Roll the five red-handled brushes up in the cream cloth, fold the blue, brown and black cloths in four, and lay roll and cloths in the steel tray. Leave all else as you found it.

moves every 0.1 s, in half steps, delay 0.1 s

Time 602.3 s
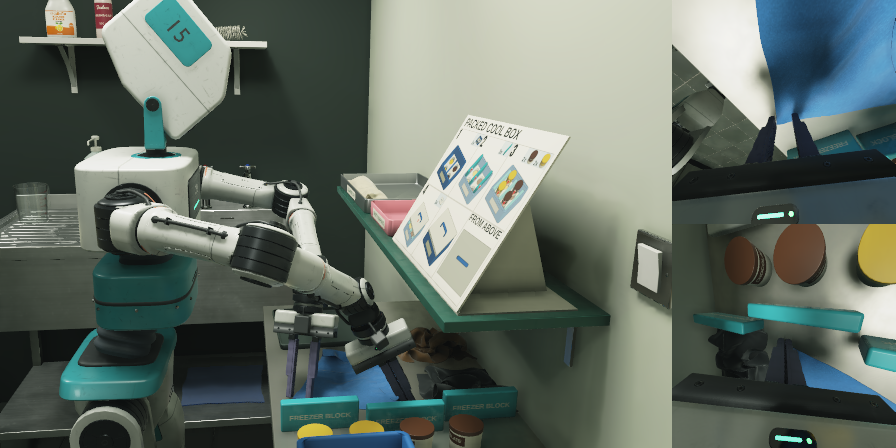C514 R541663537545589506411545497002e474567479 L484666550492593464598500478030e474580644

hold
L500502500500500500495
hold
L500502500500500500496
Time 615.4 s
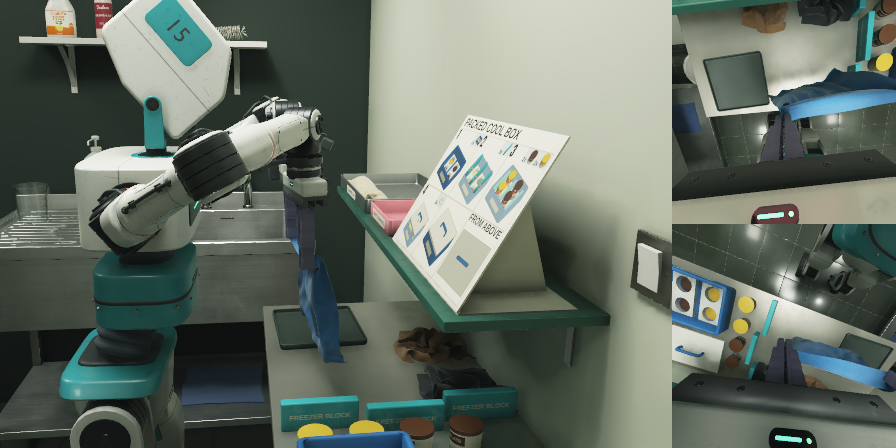C514 R488591538503600500467501594002e457533469 L478591594504600500518499402004e461530667

hold
hold
R479502498500500508500 L482502500500502508500
R456504495497502517500 L463504498497504517500
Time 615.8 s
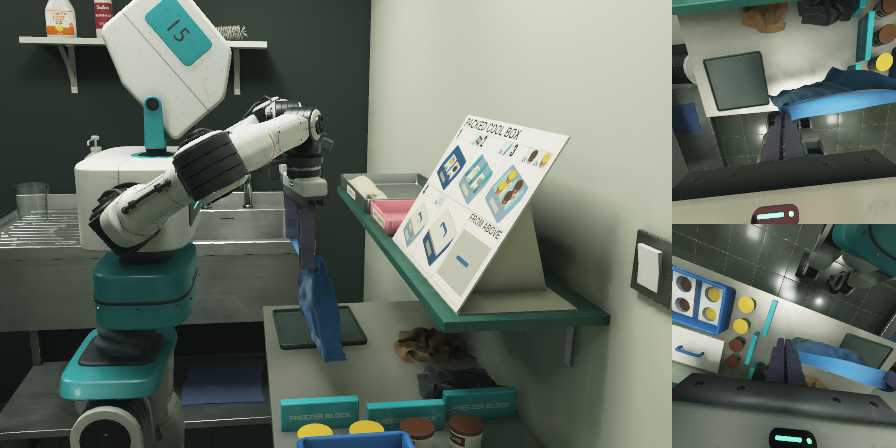C514 R487591538503600500467501594002e457533469 L477591594503600500518500402004e461530667

R441504494498502521500 L448506497498504521500
R431506494498502521500e491498494 L438506495498502521500
R425508493496502521500 L431508494498502521500
R423508494496502521500 L430508496496502521500e501508506
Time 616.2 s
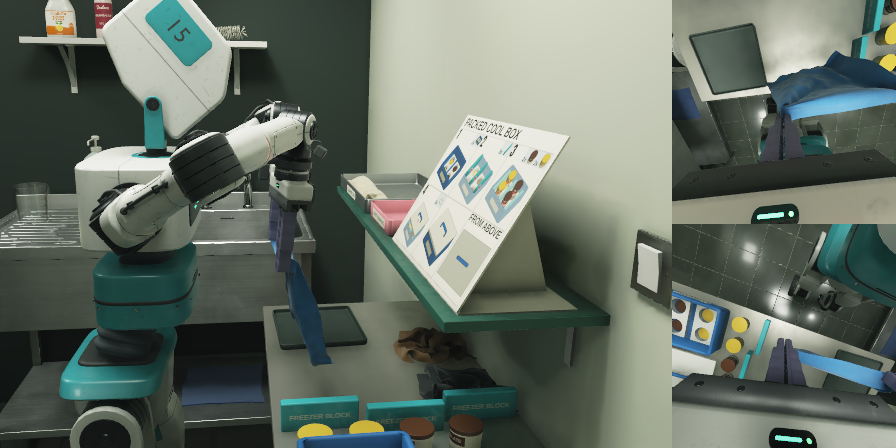C514 R474592537488599498468498595002e456533468 L465592593488599498516500401004e462532668

R427508493496502521500 L432510496496502521500
R431510494498502521500 L438510495496502521500
R442512496498502521500 L448512495498504521500
R454516495498502521500 L458516496498504519500
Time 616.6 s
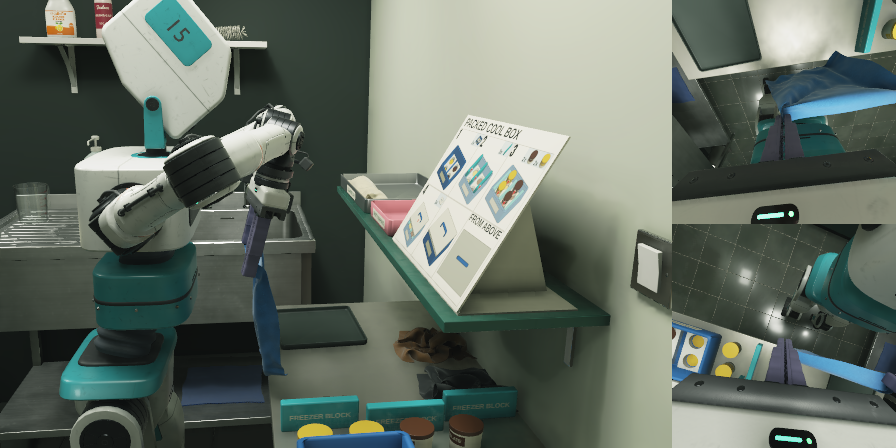C514 R459594535474596496470495595002e454534466 L451594592473596496514500401004e463535669

R469528496497502517500 L469528496497502517500
R477542497499502513500 L477542497497500513500
R481558498498500511500e512520499 L481558498499500513500e511534504
R484570499498500511500e514522499 L485570499498500511500
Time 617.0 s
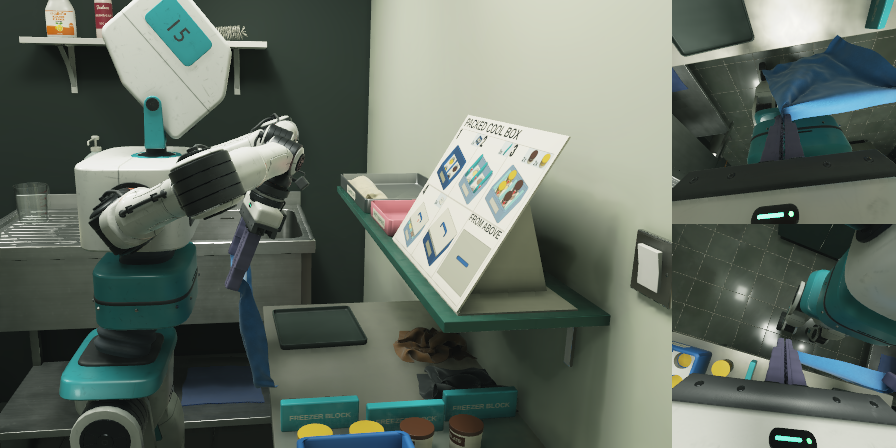C514 R451604534461592495471493596002e457539466 L444604591461592495513500401004e466543669

R489574498498500511500 L487574499498500511500
R494572499500500508500 L494572499500500510500
R500568500 L500568500
R506564501 L506564501500500498500
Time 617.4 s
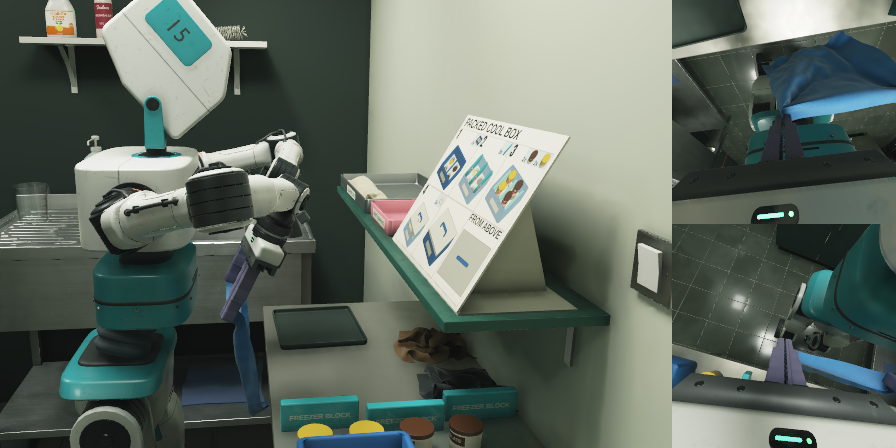C514 R450618534455589494472493596002e460544467 L443618590455589495513500401004e468551669

R511560502501500496500 L511560502
R515556503 L515558503499500496500e502520502
R519546502501502496500 L519546502501500496500
R523530501501502496500 L521530502501500494500
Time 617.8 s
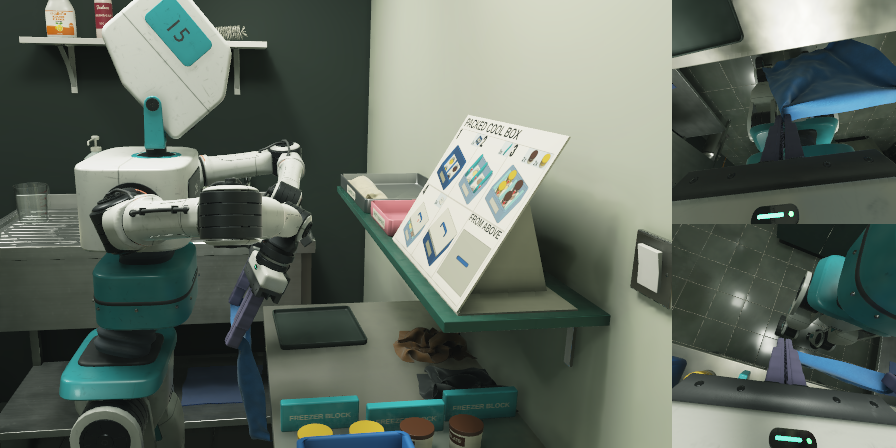C514 R452631535457590494471493596002e464550468 L445631591457590494513500401004e469558669

R527514502502500491500e503496505 L527514502500500490500
R531504504501500487500 L534502505501498487500
R542498506501500484500 L542498506503498485500
R550496506503500483500 L548498506503500483500
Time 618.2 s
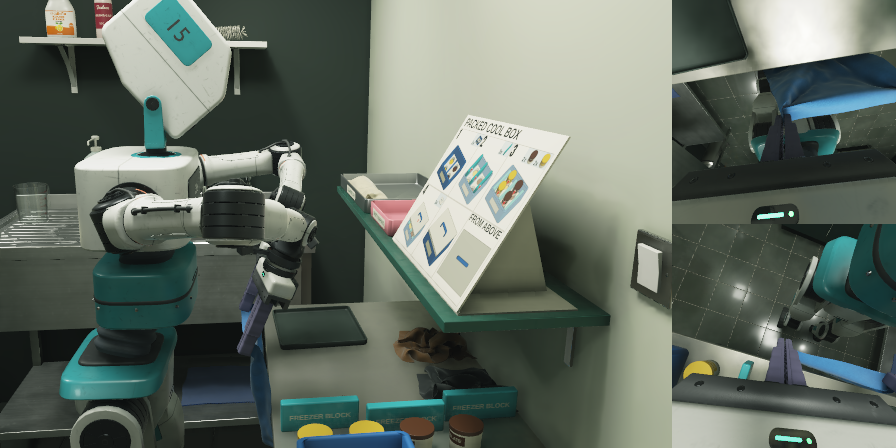C514 R458633535463593495471494596002e464550469 L451633592463593495513500401004e469558669

R557496507503500485500 L555496507501502484500
R559498506501500485500 L559496506501500485500
R559498508501500485500 L561498508503500485500
R559498508503500483500 L559500508503500483500
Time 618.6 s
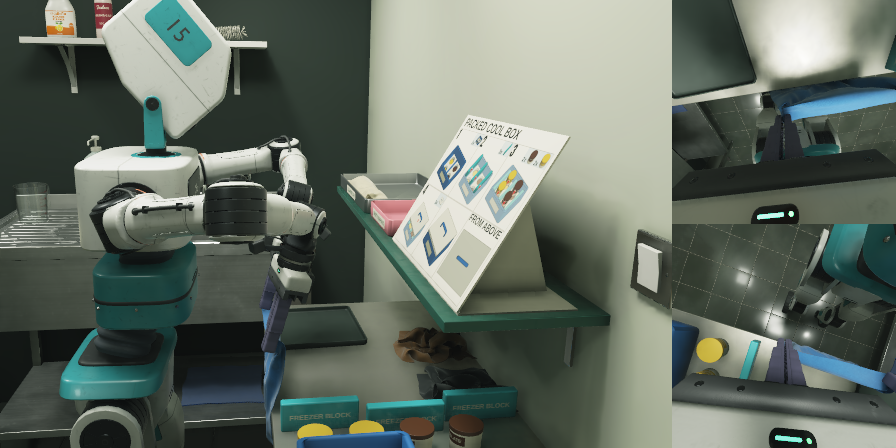C514 R471633537474596496471496595002e465549470 L463633593474597496513500401004e469555669

R559500506502500479500e501490504 L557500507502500481500
R557500507503500477500e499488504 L557500507503500477500
R557500509503500475500 L559500506503500475500
R559500506503502475500 L559498506503500475500e497478496
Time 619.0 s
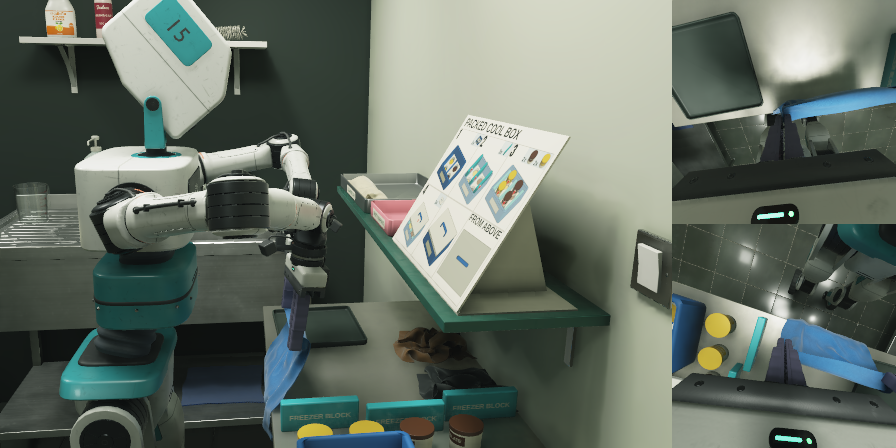C514 R483633539489599498470498595002e466547471 L476633595489599499513500401004e469553668

R557500507503502475500 L557500507503500475500e497480496
R554500505503500475500 L555500507503500475500e497484496
R554502505503500475500 L553502507503500475500
R555504507504500473500 L554504505502500473500
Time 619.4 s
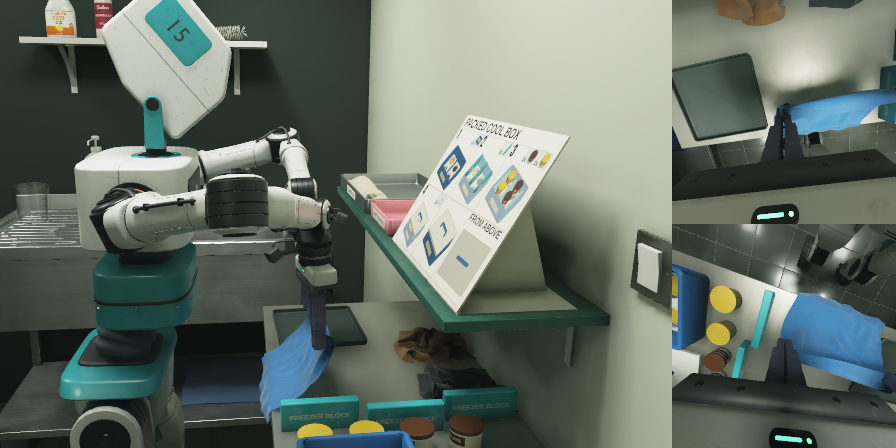C514 R496633540508600501470502595002e466547471 L488633596508600501513500401004e468549668

R552508505504500473500 L552508505504500471500
R548512504502500471500 L548510506504500471500
R538510504502500471500 L538510504502500473500
R524506505503500475500 L525506503503500475500
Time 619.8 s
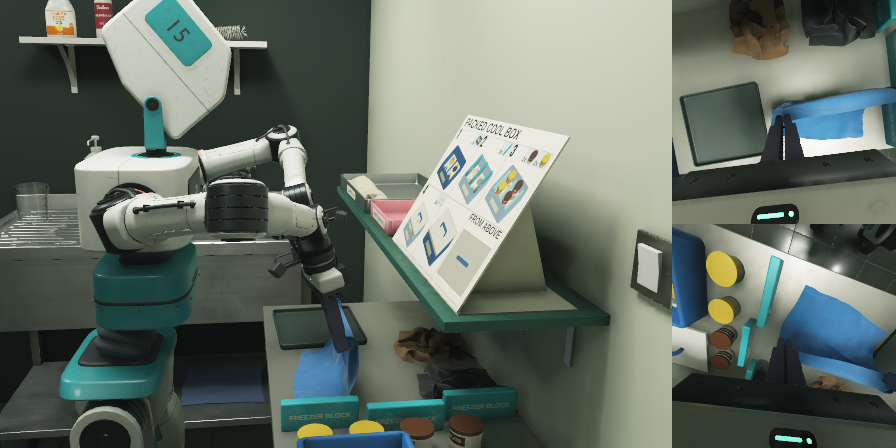C514 R507635541528596503471505595002e466548471 L499635598528596504513500401004e468548666

R511502502503500485500 L513502501503500483500
hold
hold
hold
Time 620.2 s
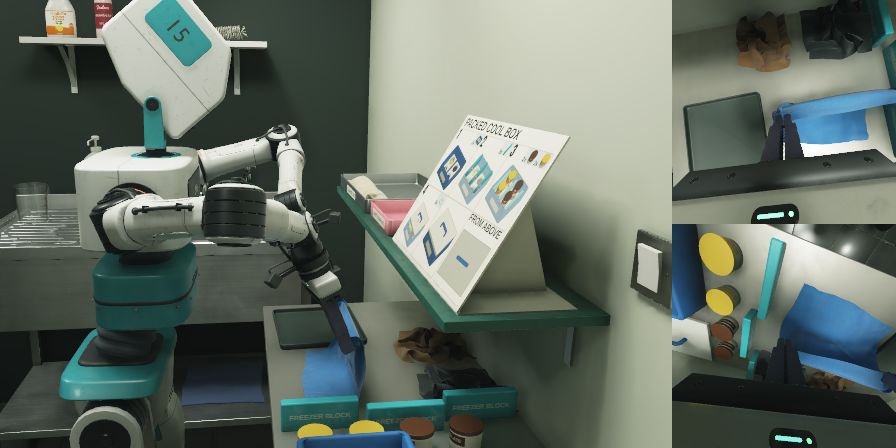C514 R509635542537593505471506596002e465550469 L502635598537593505513500401004e469547665

hold
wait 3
R507510503503506495500e506502509 L513510503502504498500
R514520507505510493500e510504508 L526520509503506493500
R517528511505510493500 L533528513503506493500
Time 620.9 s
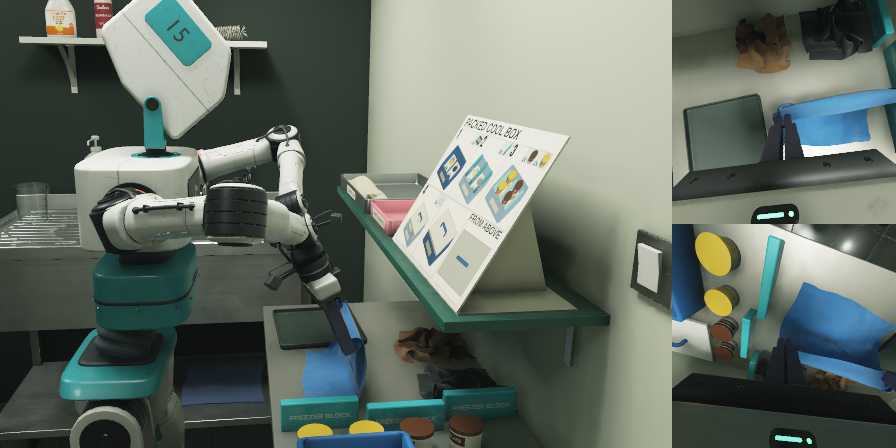C514 R510637542539592505474506596002e465550470 L503636599539592505511501401004e469548665

R519528512507512492500 L536528515505506493500
R517524511507512492500 L532524514505508493500
R510516510505510495500 L521516512505508495500
R494504509502506502500 L500506510500504502500
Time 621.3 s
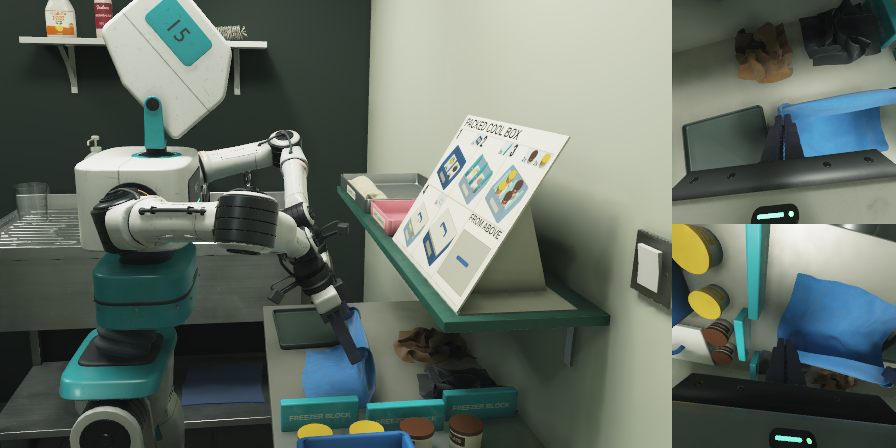C514 R513642545544590506483502599002e469554473 L511642602544590506505504400004e469551666

R477496507500504510500 L481496506498500511500
R464490503499502515500 L466490503499500515500
R458492503497500517500 L460492502499500516500
R460500502497500517500 L462500502497500517500
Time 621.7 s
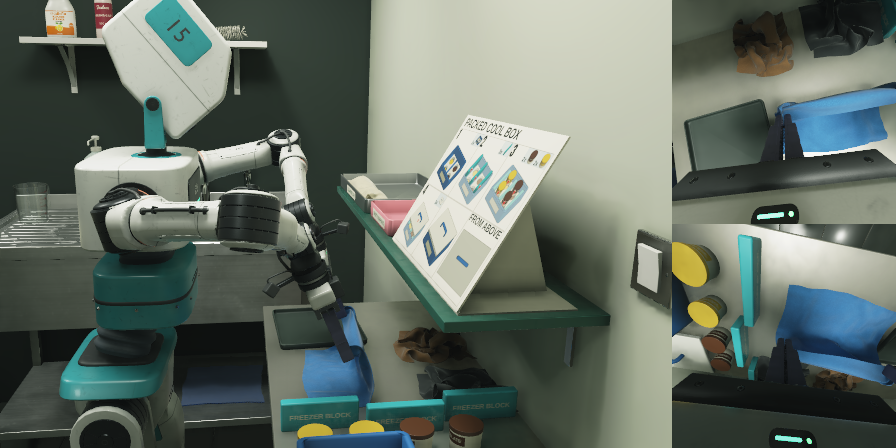C514 R508641546537593505484501599002e469553474 L506641603537593505504503400004e468550668

R464508502497500517500e504492507 L465508501497500515500
R467518501499500516500e503496505 L467518501499500515500
R469524500499500515500 L467524499499500516500
R471528500497500515500 L471526500497500517500
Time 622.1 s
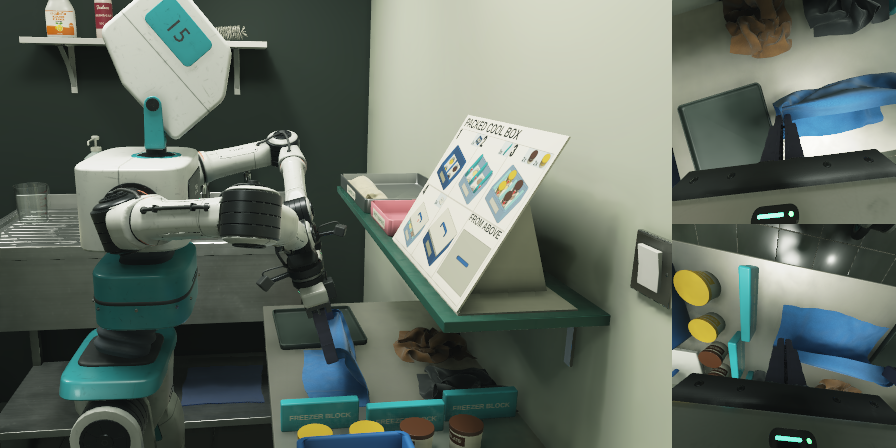C514 R500644546526597503484501599002e470552475 L498644603526597503504502400004e468551670

R474528501497500515500 L475526499497500515500e502510500
R476526501499500513500 L478526501499500513500
R478526501500500510500 L478526501500500510500
R482526500500500508500 L482528500500500508500
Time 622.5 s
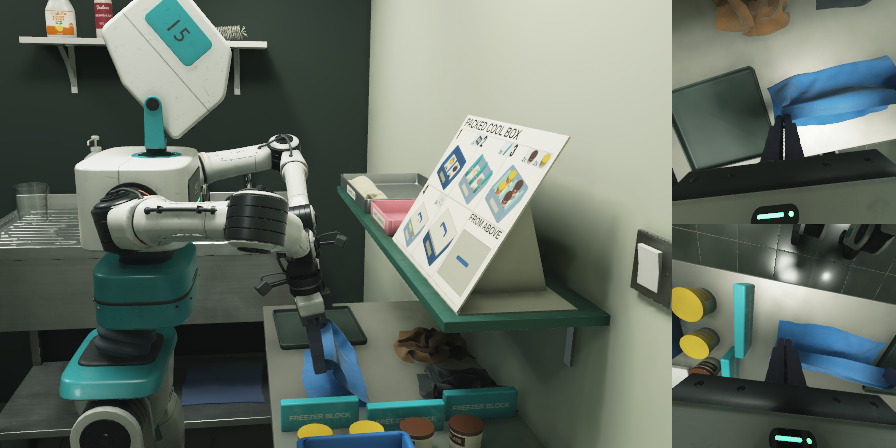C514 R494650547516599502484501599002e472554477 L493649603515599502504501400004e468554670

R484526499500500508500 L484528501499500506500
R486526501499500506500 L486528501499500506500
R488526501499500506500 L488526501499500506500
R492530500499500506500 L492528500499500506500
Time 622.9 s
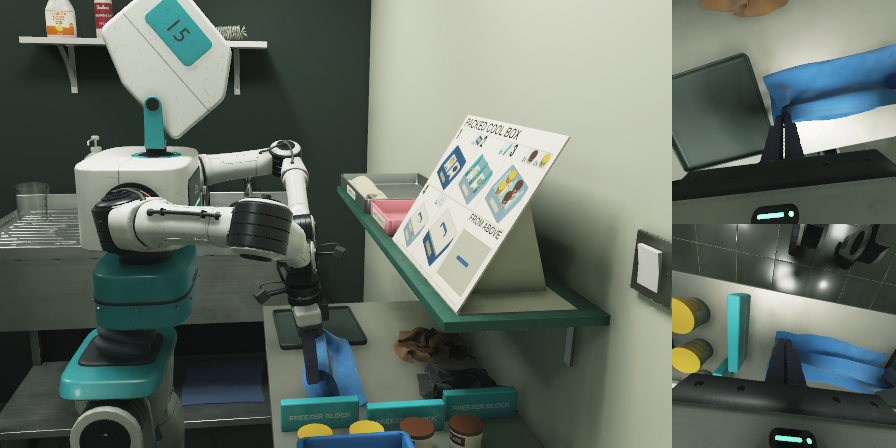C514 R491655547510599501483501599002e473557478 L489655603510599501504501400004e469558670

R494530501 L494530501499500504500
R494530501500500502500 L496530501498500502500
R496528499500502502500 L496530501498500502500
R498524498499502504500 L498524500500500502500
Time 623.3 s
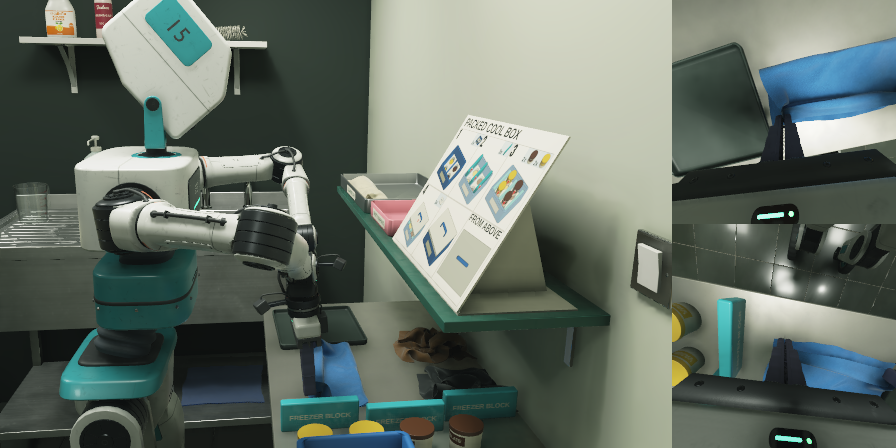C514 R489662547507600501483500599002e474561479 L488662603507600500504500400004e469562669

R500516500 L498516500501500504500
R498508500
hold
R500500500 L500500500
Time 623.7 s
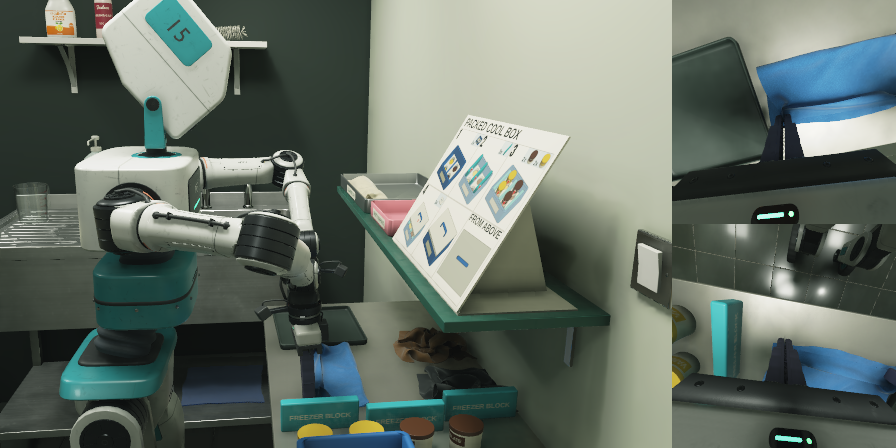C514 R489665547505600500484500599002e475563480 L488665603505600501504500400004e470565669

hold
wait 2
R496498499499500506500 L496500499499500504500
R492498500498500511500 L489498498498500511500
R489498498499500513500e503494505 L487498499499500513500
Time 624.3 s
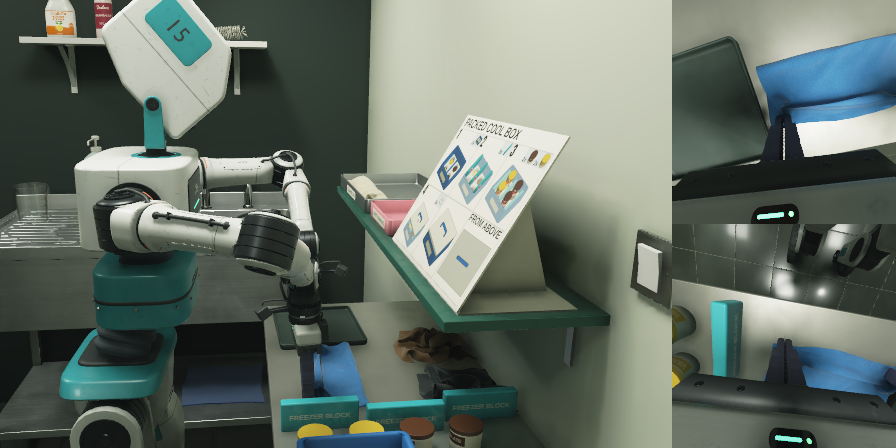C514 R488665546503600500484500599002e475563481 L487665603503600500504500400004e470565669

R485498499499500513500e503492504 L485498499499500513500
R485498499499500513500 L485498497499500513500
R487498499499500513500 L485498497499500513500
R489500498499500513500 L487498499499500513500
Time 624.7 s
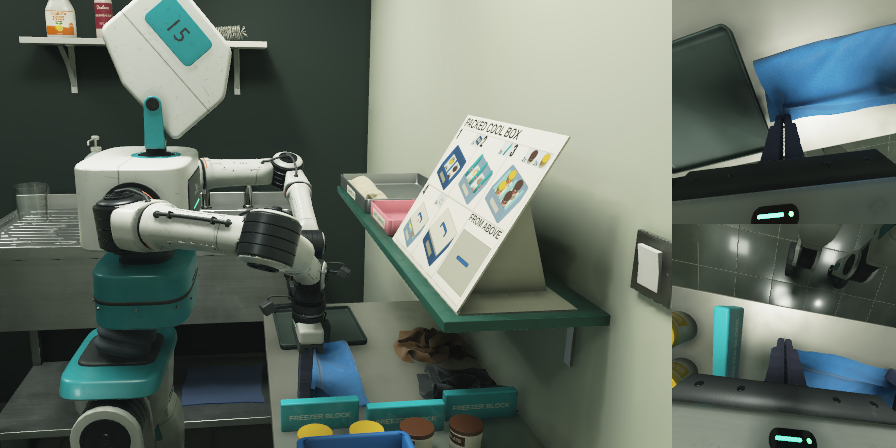C514 R486664546493600499484500599002e476562482 L484664602493600499504499400004e470566669

R492500500499500513500 L492498500499500513500
hold
hold
hold
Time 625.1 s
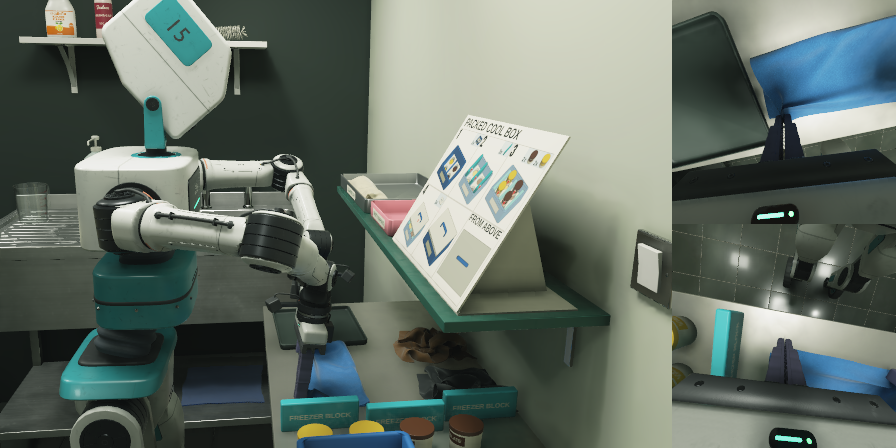C514 R484664546486599498483500599002e476563483 L482664602486599498504499400004e470567669

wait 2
R502500498500500500510 L500500502500500500503
R502500498500500500508 L500500502500500500506
R502500498 L500500502
R501500496500502500512 L500500502500500500504
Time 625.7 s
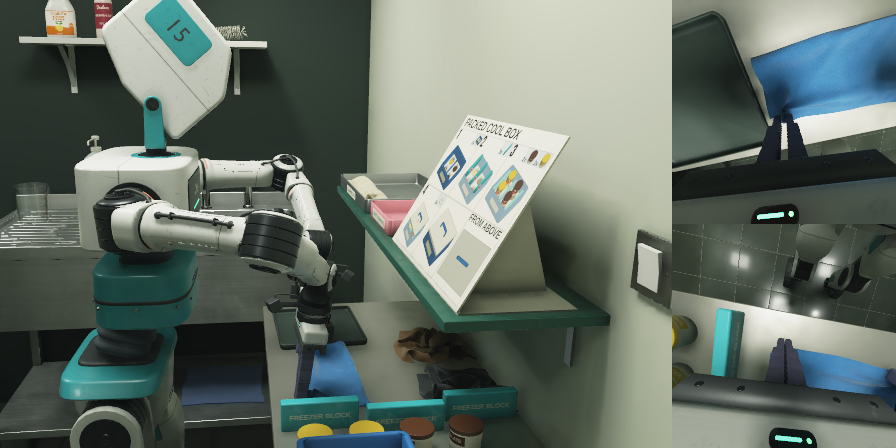C514 R484664546487599498483500599010e476563482 L482664603486599498504499400010e469567669

R503500495 L500500502
R503502495 L499500504
R504502489
R503502483 L501498504
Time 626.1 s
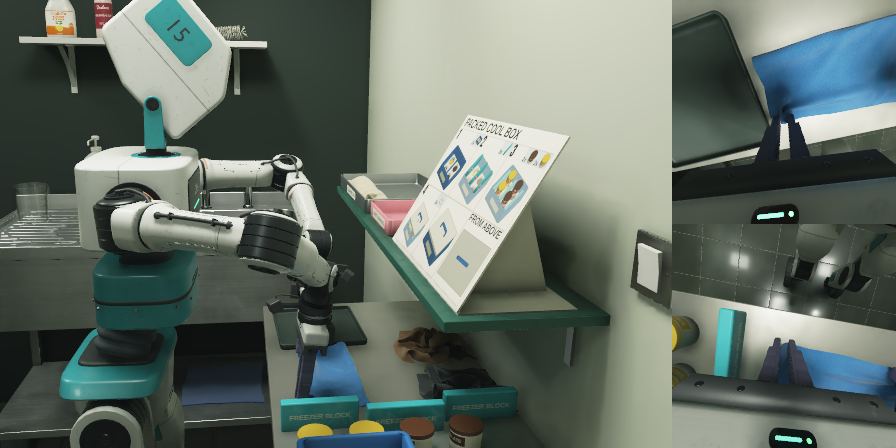C514 R485665545487599498484500599014e476563482 L482664603486599498504499400014e469567670

R504502481 L503496505
R506502478 L504494507
R506498478 L502490508
R504494479 L502486508
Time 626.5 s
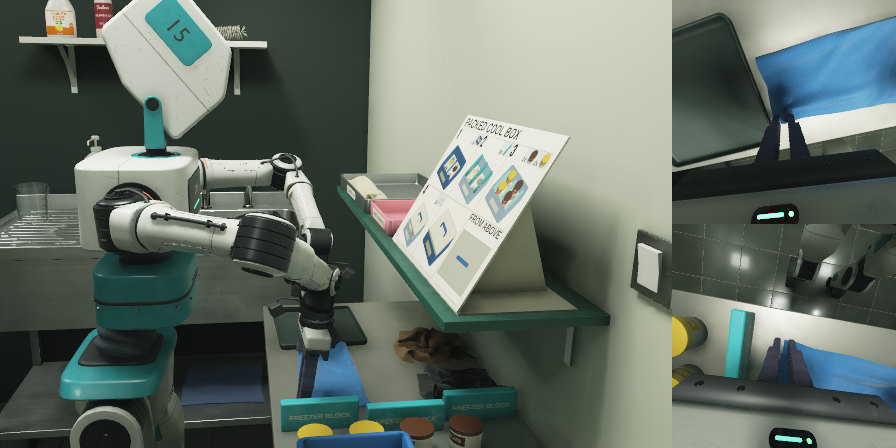C514 R486665540487599498484500599014e473563478 L483663605486599498504498400014e469566671

R503490483 L502482508
R504486489500500500506 L503478505500500500505
R504474499502500491500 L507470503500498492500
R502460510502502481511 L512464499503498483511
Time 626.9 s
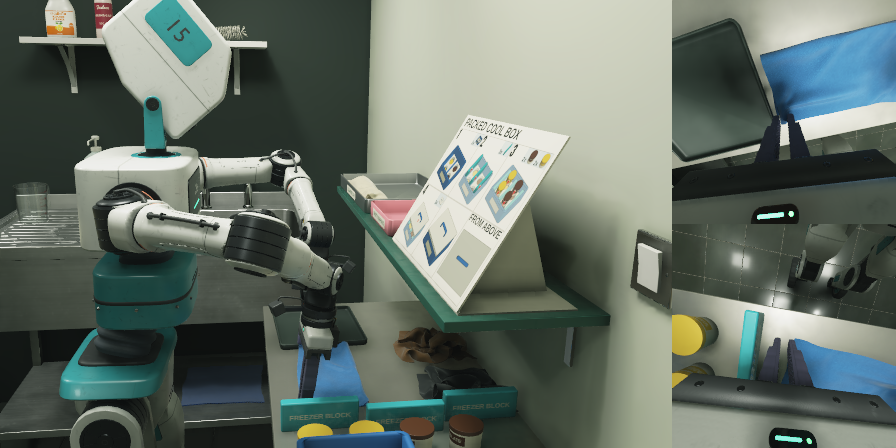C514 R487662537487599498484500599014e472562476 L483659606487599498504498400014e468565673

R501448516503504475500 L516456497502498481500
R500442520503504475508e488464492 L518456496502496481516e496458499
R502450518503502477500 L518464496502496481500
R501464514502502479500 L512474498502498481500
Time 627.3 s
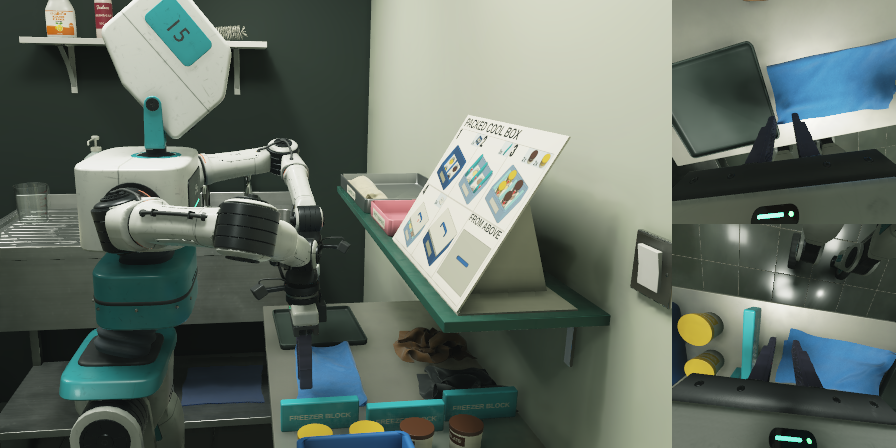C514 R487651541506600501486500599030e469556472 L487650605502600500507499400030e467557674

R500480508501502485500 L506486499
hold
L502500500500500500500
hold
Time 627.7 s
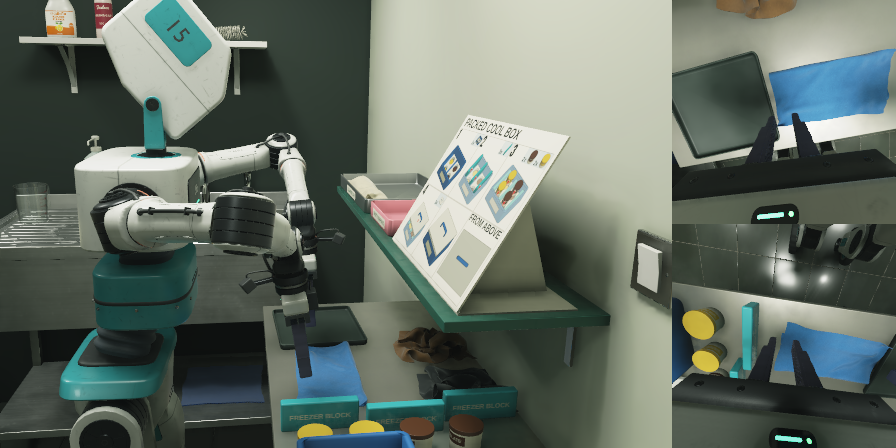C514 R487647542514599502487500599030e468553471 L488647605509600500507500400030e467553674

hold
hold
R502504508501500487503 L509504492500498500503
R504508520502500473506 L519508482500496502506
R504508528504500469500 L525510474
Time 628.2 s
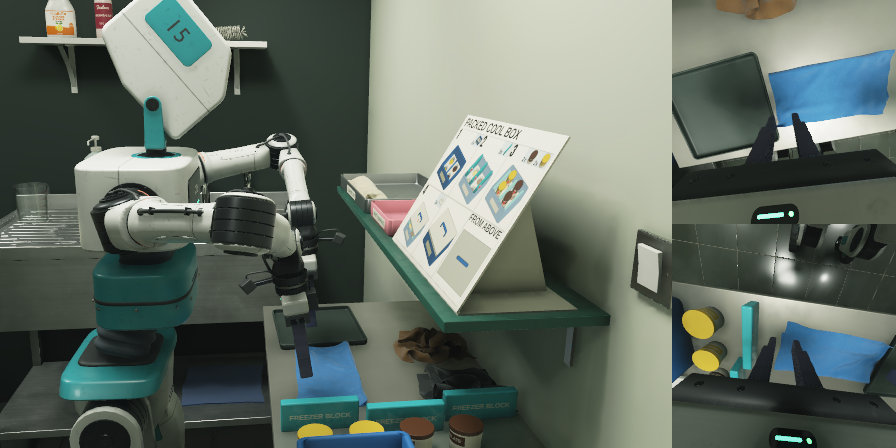C514 R487647543518598502487500599030e468554472 L489647605509600500508500400030e467554673

R505510534504500469509 L528512470500498502509
R506510538504500469500 L532512467498496502500
R506512540504500469503e539532557 L534514466498496502503
R507512543503500467500e543538569 L533516464498496502500
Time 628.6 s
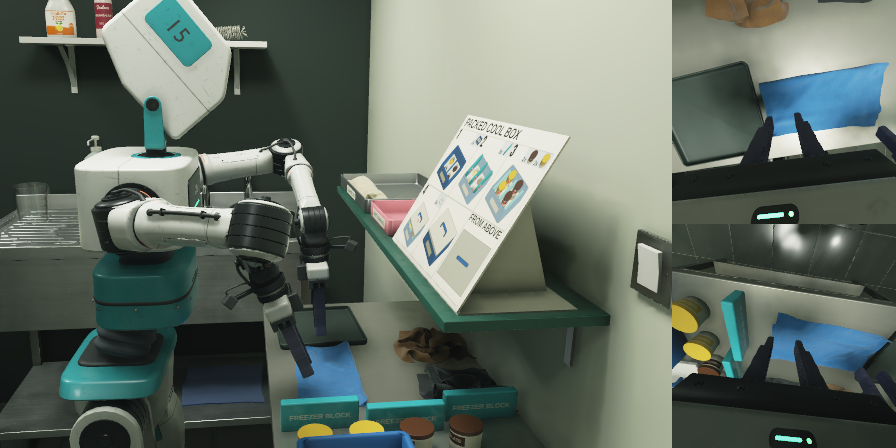C514 R488650550540591505487500599039e474559478 L495650598506600501511500401039e470557665

R506512546504500469500e540548573 L533516462
R503514554503500477500 L534518458
R504520558503500485500 L535522454
R505522564502498489500e520536577 L538526449
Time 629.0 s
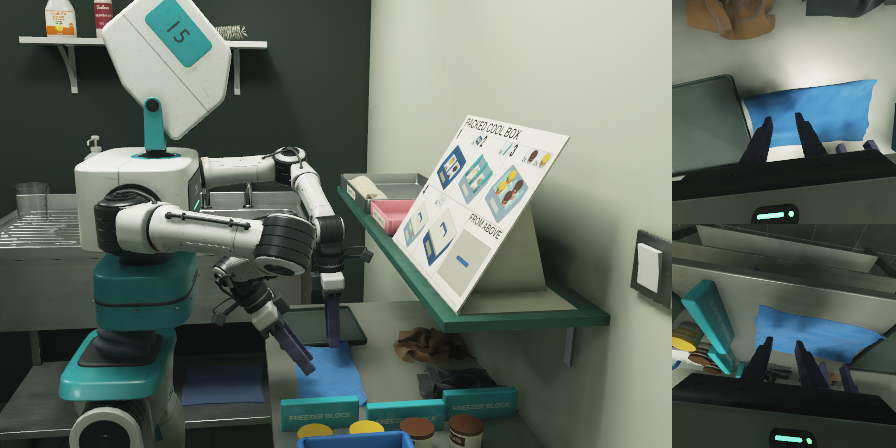C514 R489653560559580507488501599042e482568495 L502654590505600501512500401042e473561656

R505524564502498491500e514534575 L536528449
R503524554502500491500e507536564 L530528459
R502524538500500492500e504530548 L522526471
R502522520 L513524485
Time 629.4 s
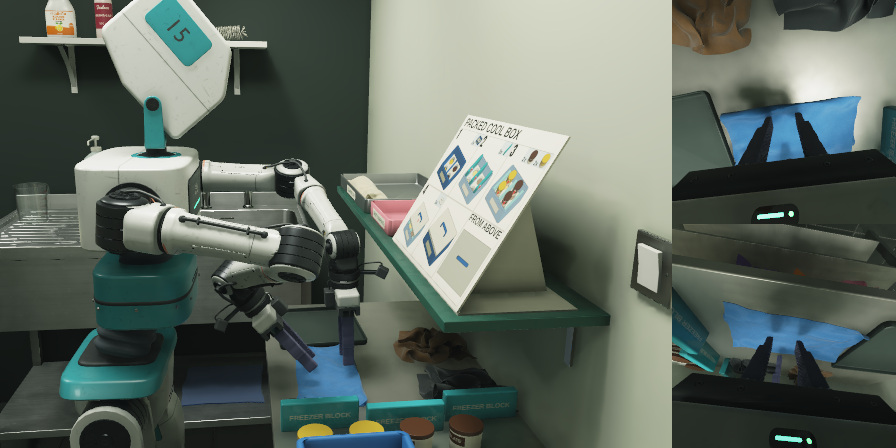C514 R490658575565575508488500599042e485578513 L511660579505600501512500401042e475569641

R503522505 L507520496
R504520499502500500500 L502520502
R504518499 L502518502
R502516500 L502516500
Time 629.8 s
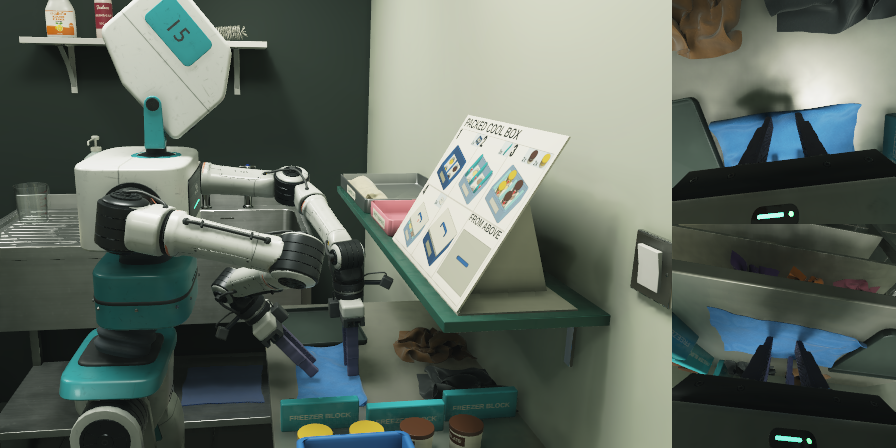C514 R491662576566574508487500599042e485580514 L512664578505600500512500401042e475571640

R500512500 L502512500
R500506500
hold
hold
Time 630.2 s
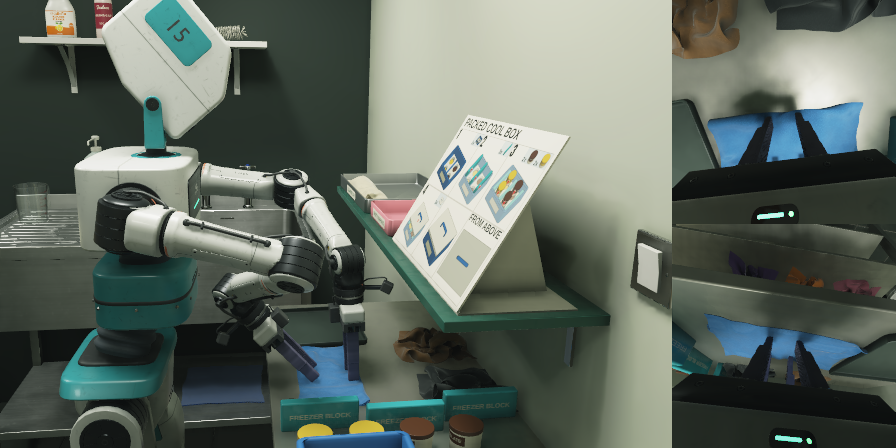C514 R491665576567574509488500599042e484582514 L512666578505600500512500401042e475572639

hold
R500504500500500500497 L500502500500498500497
R500504500498500500504 L500504500500498500494
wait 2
R500504498500500502500
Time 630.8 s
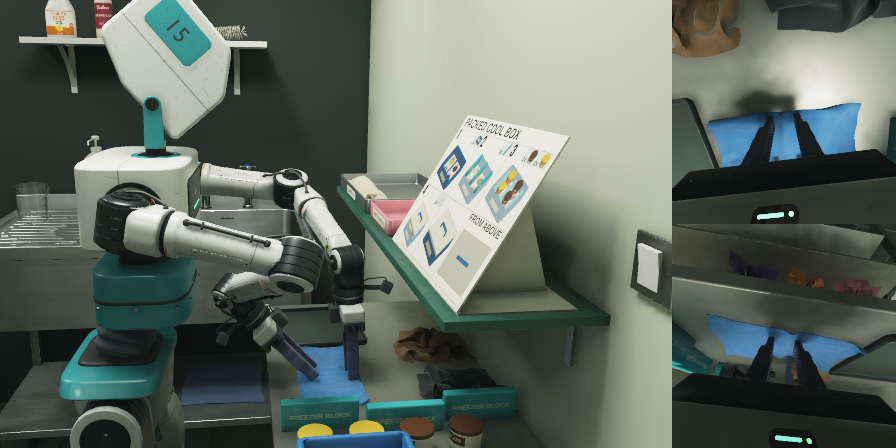C514 R491665576567574508488500599036e484582515 L512667578506600500513500401036e475572639

R500504498500500502496 L500502500500502500496
hold
L500504500500500500500
R500504500500500500495 L500502500500500500495
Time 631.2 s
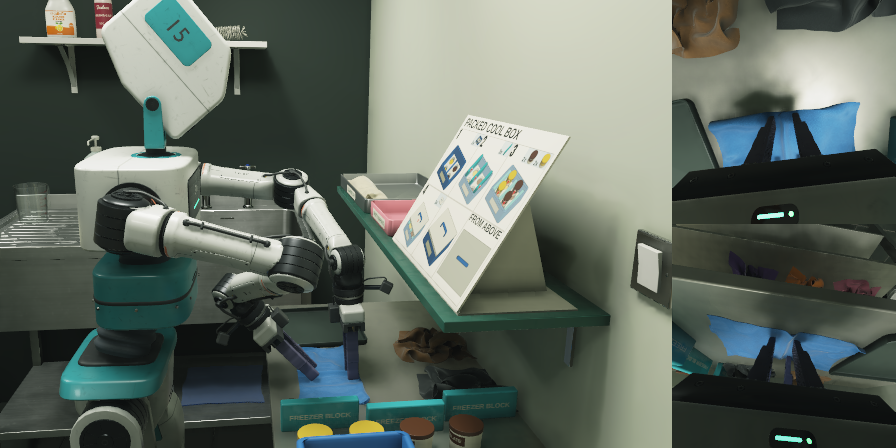C514 R491665576567574508488500599032e484582514 L512667578506600500512500401032e475572639

hold
hold
R500504498498500502496 L500504502500500500495
hold
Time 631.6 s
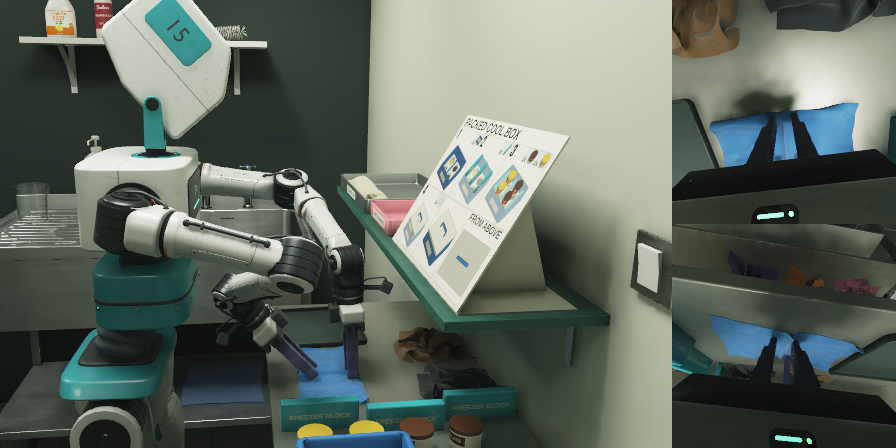C514 R491665576567574509488500599027e484582514 L512667578506600500512500401027e475572639

hold
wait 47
R500504498500500502495 L500502500500500500495
hold
hold
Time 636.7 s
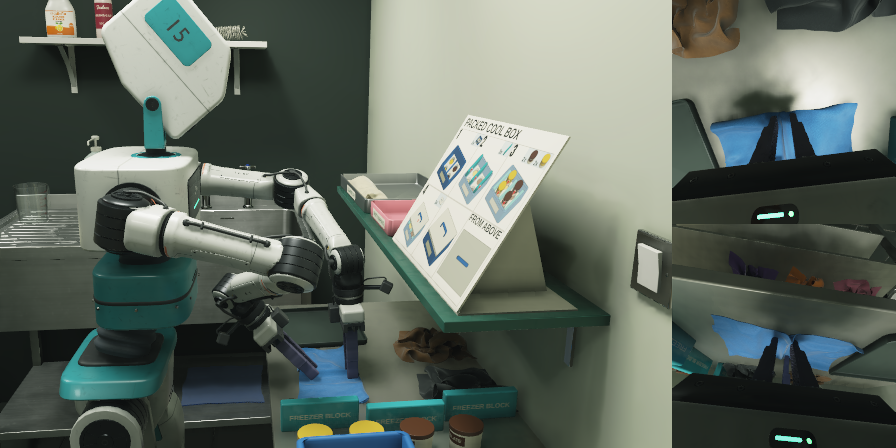C514 R491665576567574509488500599023e484582514 L512667578506600500512499401022e475572639

hold
hold
hold
R498504500498500500495 L502504500500500500496
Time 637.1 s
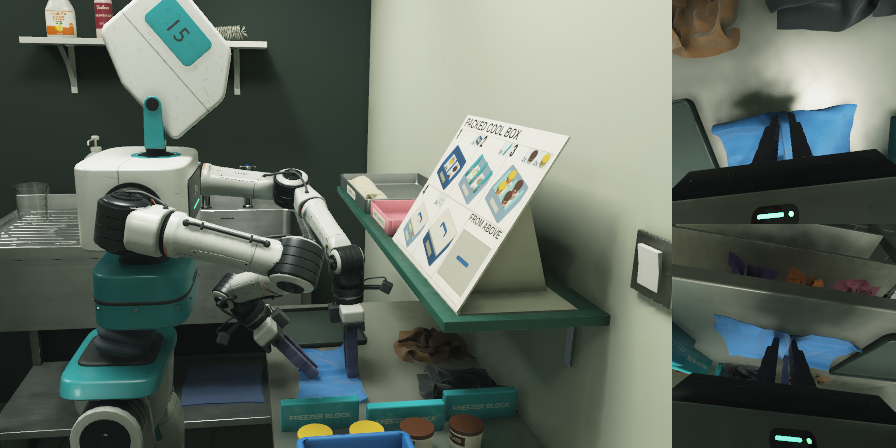C514 R491665576567574509488500599019e484582514 L512667578506600500512500401018e475572640

hold
L500502500
hold
R498504498500498502496 L502504500500500500496
